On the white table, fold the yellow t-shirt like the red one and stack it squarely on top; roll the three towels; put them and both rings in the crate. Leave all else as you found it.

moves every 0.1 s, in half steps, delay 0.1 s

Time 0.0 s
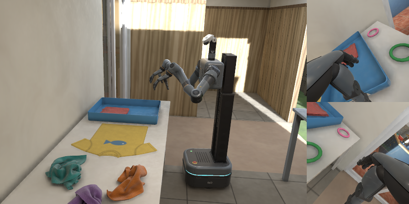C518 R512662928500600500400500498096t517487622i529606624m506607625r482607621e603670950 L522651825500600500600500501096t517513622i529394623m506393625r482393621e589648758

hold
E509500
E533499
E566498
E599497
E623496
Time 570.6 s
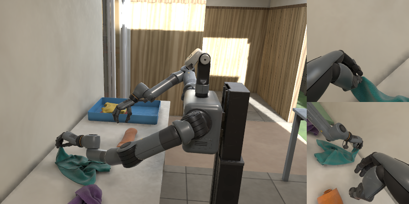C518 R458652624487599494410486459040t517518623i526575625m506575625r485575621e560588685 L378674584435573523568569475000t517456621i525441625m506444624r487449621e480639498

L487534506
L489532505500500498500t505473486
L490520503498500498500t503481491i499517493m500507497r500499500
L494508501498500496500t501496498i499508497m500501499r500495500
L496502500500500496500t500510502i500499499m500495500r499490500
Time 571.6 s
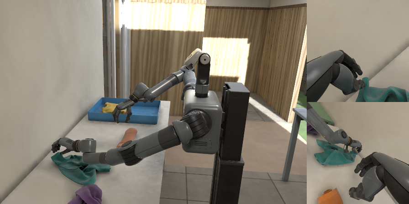C518 R457652624487599494410486459040t517518623i526575625m506575625r485575621e560588685 L374683586439576522572564474015t517470624i525438624m506437624r486438621e481641507

L499498490497500494500t500506500i501493500m500493500r499493500e493486491
L499498490499500494500t500502500i500498500m500498500r500498500
L499498492499500494500t500507500i501494500m500494500r499494500
L499496492497500494500t500502500i500498500m500498500r500498500
L503484473495500492500t500505500i500495500m500495500r500495500
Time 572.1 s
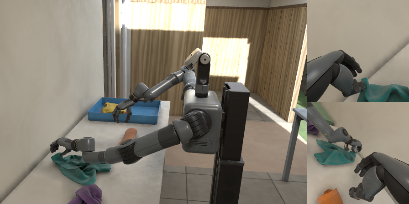C518 R457652624487599494410486459040t517518623i526575625m506575625r485575621e560588685 L374683584444580521575560473026t517474624i525432624m506432624r485432621e479639505

L509476457495502489500t500502500i500498500m500498500r500498500
L512472448496502486500t500504500i500497500m500496500r500497500
L512470448496502486500m500498500
L512472448494502487500t500503500i500497500m500497500r500497500e492438447
L513472450494502487500t500502500e497434450
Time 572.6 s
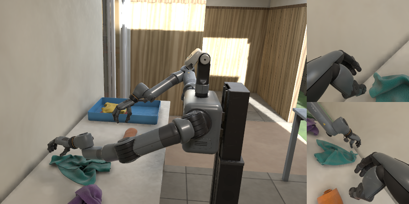C518 R457652624487599494410486459040t517518623i526575625m506575625r485575621e559588685 L376677573452586518580551470037t517480624i526427624m506426624r485427621e478630491

L513472450494502485500t500502500i500498500m500498500r500498500
L517472450494504485500
L531476448494502487500r500499500
L547484449494502487500
L553486448494502487500
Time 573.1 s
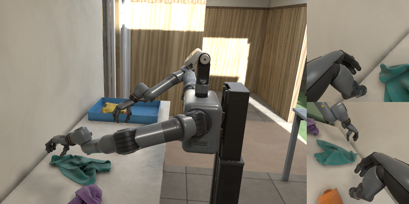C518 R457652624487599494410486459040t517518623i526575625m506575625r485575621e559588685 L382671560463592515585539466042t517482624i526424624m506424625r485424621e478614478

L555486448494502485500
L555486450494502485500
L557488449492502485500t500499500r500501500e530446460
L557488447493502487500m500501500e534444462
L555486450494502487500e536450464
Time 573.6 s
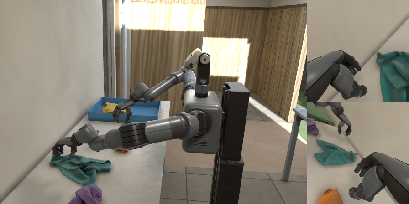C518 R457652624487599494410486459040t517518623i526575625m506575625r485575621e560588685 L397667545476597510589526462042t517482624i526424624m506424625r485424621e486601465

L555486450494502485500e538460464
L555490452494502485500e540464465
L562496459495500489500i500501500e541476467
L569502470495500492500m500501500r500501500e543484467
L574506478497500494500
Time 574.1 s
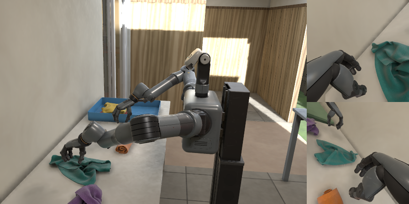C518 R457652624487599494410486459040t517518623i526575625m506575625r485575621e559588685 L413665532488599506591514460040t517481624i526424624m506425624r485425621e497591454

L574508478497500494500t500499500i500501500
L574508478497500492500
L568508480497500492500
L543506489
L516502496
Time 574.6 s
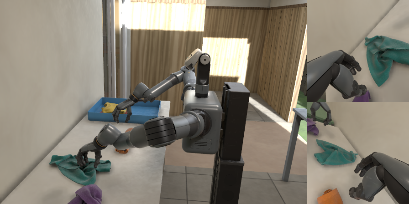C518 R457652624487599494410486459040t517518623i526575625m506575625r485575621e560588685 L433667526493600503591508460039t517481624i526426624m506426624r485425621e509589446

L500500500
hold
hold
hold
R482514468500510502500t500501500 L499494490500502500500
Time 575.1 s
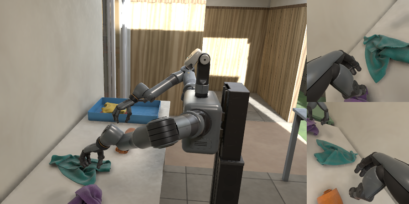C518 R457652624487599494410486459040t517518623i526575625m506575625r485575621e560588685 L435667526494600503591507460038t517481624i526426624m506426624r485425621e510589445

R461526436499520506500i500499500m500499500r500499500 L498490480500504500500
R449530423497524508500t500504500i500497500 L495490476500504500500
R449530423497524510500t500501500i500499500e400618487 L495490476500506500500
R451528423497524510500t500503500i500498500m500499500e400610469 L497488476
R453528421499524510500t500499500i500499500r500499500e402602454 L499488476500504500500
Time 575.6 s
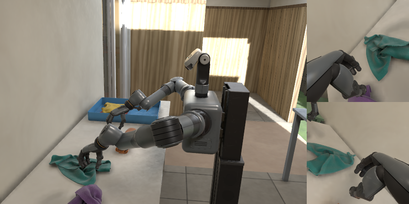C518 R448658609481598495405481474037t517520623i526573625m506574625r485575621e541611686 L434665521494600503590507457038t517481624i526426624m506426624r485425621e514588444

R453530421499524510500t500500501i500501500e407592442 L499488476500506500500
R453532423497522510500t500499500i500501500e416576433 L498488478500506500500
R454534433499520510500 L496490478500504500500
R456538445501520510500 L494492481500504500500
R456540448501518510500 L494492483500506500500
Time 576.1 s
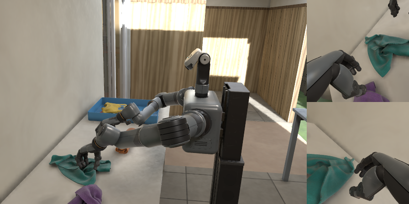C518 R435666589472596499404472495037t517520624i526573625m506573624r485574621e517633671 L433662515494600504588507453038t517481624i526426624m506426624r485425621e519586442

R456540448501518510500 L494492483500506500500
R456540448501518508500 L494494483500506500500
R456540449501518508500 L494494483500506500500
R456540449499518508500e463520424 L494492483500506500500
R456540450499518510500 L494492483500504500500
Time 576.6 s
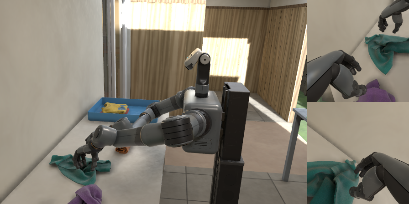C518 R423677575465594505407465511037t517520623i526573625m506573624r485574621e505644651 L432660510494600504585507448038t517481624i526426624m506426624r485425621e522586441

R454538451501518510500 L494492483500504500500
R459540452501516508500 L492492483498506500500
R471532471500510504500 L492494485500506500500
R483528492498504498500 L493496491500506500500
R489524505498500496500 L493494495500506500500
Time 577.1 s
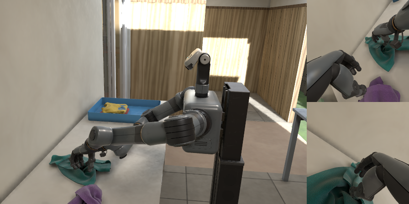C518 R412686563460591511412459524037t517520623i526573625m506573624r485574621e499648631 L430658506494600504583507444038t517481624i526426624m506426624r485425621e523585441

R490524505 L492494497500506500500
R489524505500500496500 L491496495500506500500
R490522501 L493498493500506500500
R494512501 L495498494
Rt500501500
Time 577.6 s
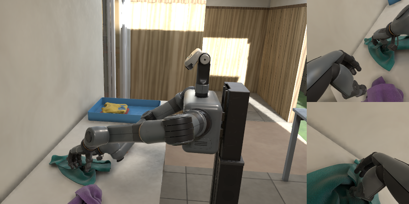C518 R409693564463592511411462525037t517520623i526573625m506573624r485574621e499649628 L428657504494600505579508439038t517481624i526426624m506426624r485425621e522585441

R500500500498498500500
hold
hold
hold
hold
L500500500
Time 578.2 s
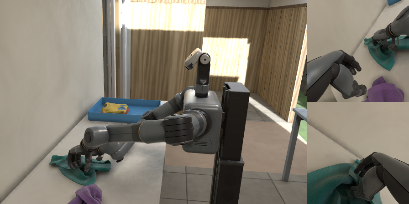C518 R409694564463592510411462524036t517521623i526573625m506573624r485574621e499650629 L427657504494600505579508439038t517481624i526426624m506426624r485425621e522584441

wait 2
Rt500501500i500499500r500495500
R498500500502500502500t501508499i500495499m500498500r501494500 L502500498
R496500500502500504500t500504500i500496500m500496500r500497500
R496502500500500504500t501511498i499493499m500496499r500497500 L500500500
R498502500500500504500t502522494i499487497m500493498r500497500e496496500
R498502500500500504500t503526492i499485496m500492498r500496500
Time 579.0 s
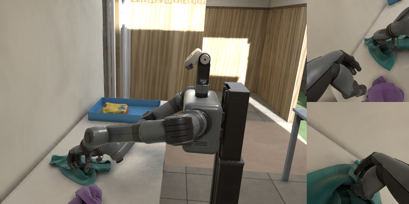C518 R408694564461592510412460524022t517530622i525567624m506569624r486568621e499650628 L427657503494600505579508439038t517481624i526426624m506426624r485425621e522585441

R496500500501500506500t503525490i499485495m500491498r500496500
R496500500501500506500i499489496m500492498r500495500
R498500500503500506500t502514494m500494499r500495500
R498500500503500506500i499488496r500495500
R498502500503500506500t501513494m500495499r500496500
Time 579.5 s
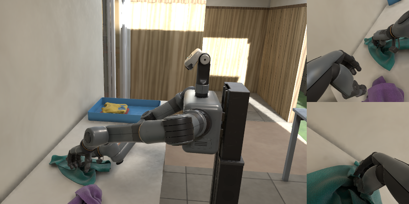C518 R407694564457589512414455523000t519546619i525559622m506560622r486561621e499649628 L427657504494600505579508439038t517481624i526426624m506426624r485425621e522585441

R498502500503500508500t502515493i499486495m500494498r500497500
R498502500503500510500r500497499
R498502500503498512500t502517492i499485495m500494498
R498502500504498514500t502518491i499483494m500493498
R498502500504500514500t502519490r500499500
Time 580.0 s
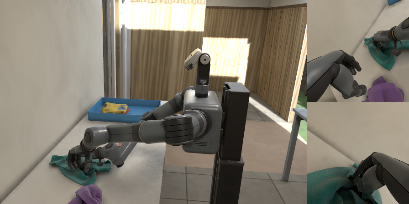C518 R406695564449585514418447521000t518546619i525559623m506559623r487556621e499650627 L427657504494600505579508439038t517481624i526426624m506426624r485425621e522585441

R498502500504500518500t503520490i499483493m500492497r500498500
R500502500504500520500i499482493
R500502500503500512500t503521490m500492497
Rt503521489r500499500
Rt503522488i498481492m500491496r500498500
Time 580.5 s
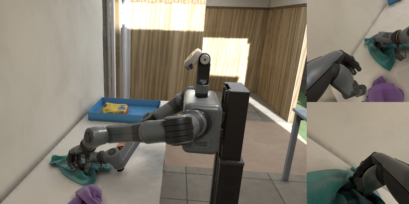C518 R405695564438577516426436519000t518545620i524558624m506558624r487554621e500651626 L427657504494600505579508439038t517481624i526426624m506426624r485425621e522585441

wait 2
Rm500491496
R500492502500498498500t503523488
R501480506497496494500
R501472510497494490500e495482531
R503470512497494488500e493480531
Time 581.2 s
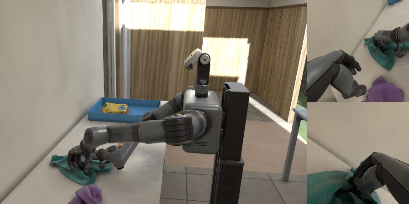C518 R405692564440579514423439519000t518546620i524558624m506558624r487553621e500651628 L427657503494600505579508439038t517481624i526426624m506426624r485425621e522585441

R503470512497496488500m500490496
R501470512499496490500
R501468510499494490500i498480492r500499500
R501468510497494488500
R503476508497496490500
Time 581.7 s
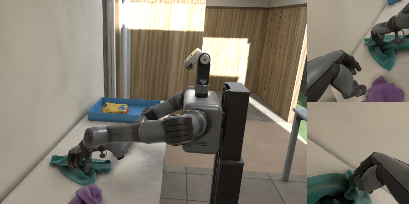C518 R406684567448585510416447515000t518545620i524557624m506557624r487552621e499646636 L427657504494600505579508439038t517481624i526426624m506426624r485425621e522585441

Rt503524487m500490495
R500498502r500499500
hold
Ri498480491
hold
R501490510500498498500 L498500504
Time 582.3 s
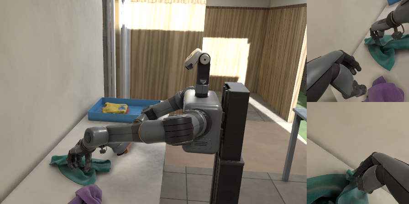C518 R406682568451587509415450515000t518545620i524557625m506557624r487551621e499645638 L427657504494600505579508439038t517481624i526426624m506426624r485425621e522585441

R501470530500494496500 L495500509
R503456544499490494500e508470555 L491500511500498502500
R503452550499490492500e510466557 L489498513
R503450548499490494500e512466553 L491500513502498502500
R503454548499492494500 L491500513502498502500
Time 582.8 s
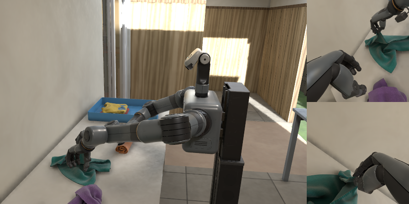C518 R407673577455589505412454509000t518545620i524557625m506557624r487551621e501640648 L425657506493600505579508440038t517481624i526426624m506426624r485425621e520584442

R503452548499492492500 L491500511502496502500
R503452548499490492500 L489500511
R503464550499490494500 L490500515500498502500
R504488556499490494500 L490500521500498504500
R505504560499492494500e531476545 L488502523502496504500e485496508
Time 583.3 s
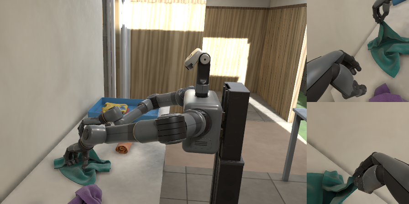C518 R408663591460592501408460502000t518545620i524556625m506557624r487551621e506631661 L423657510491599506581510442038t517480624i526426624m506426624r485425621e517585443

R505508562501492494500 L488502523502496504500
R507508560501490494500 L488502523502498504500
R507510560499490494500 L490504523502498504500
R507508560499490494500 L490502523502498504500
R507508560499492494500 L491502525502498504500
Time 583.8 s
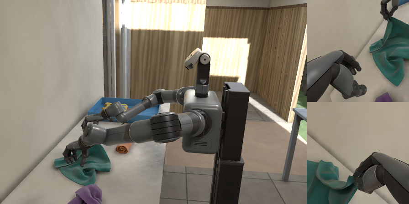C518 R409665607465594498407465494000t518545620i524556625m506557624r487551621e515626672 L420658516488599508582514444038t517480624i526426624m506426624r485425621e512585445

R505508560501492494500 L489502525502496504500
R505508562501490494500e529468525 L488502523
R507512560500490496500e529470523 L488502523502498504500
R506518556500492496500 L490502523502498504500
R508524553502494496500 L491502525502498504500
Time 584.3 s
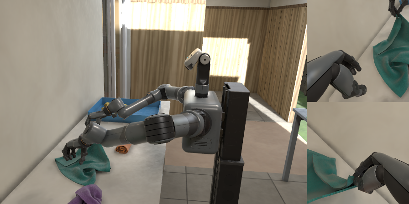C518 R411668623470595495406469485000t518545620i524556625m506556624r487551621e523619679 L416659523485598510583518447038t517480624i526426624m506426624r485425621e508587447

R508524553502494496500 L488502523502496504500
R508524553502492496500 L488504523502496504500
R508524553502492496500 L489502525502498504500
R508524551500492496500 L491502525502498504500
R506524552500494498500 L490500523502496504500
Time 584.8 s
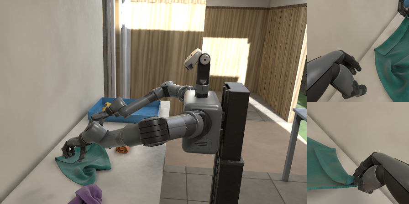C518 R413675637474596494406473479000t518545620i524556625m506556624r487551621e528615682 L413659530482598511583521449038t517480624i526426624m506426624r485425621e503590450

R508524553502494498500 L490502523
R508524553502492496500 L488502523502498504500
R505518542 L492502519
R502508520
R502502504
